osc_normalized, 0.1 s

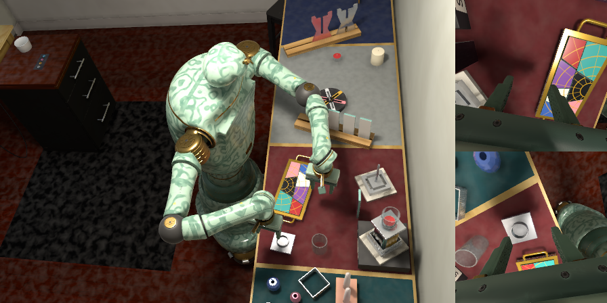R 403 -359 125, 1 0 -100, -100 -7 -1, 65. L 518 -120 119, -2 0 -100, -100 -7 2, 58. Base. Camera 801 -943 1635, -37 46 -81, 89 43 -17

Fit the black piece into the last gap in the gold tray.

[0.000, 0.000, 0.000, 0.000, 0.000, 0.000, -0.18, 0.000, 0.000, 0.000, 0.000, 0.000, 0.000, -0.05, 0.000, 0.000, 0.000]
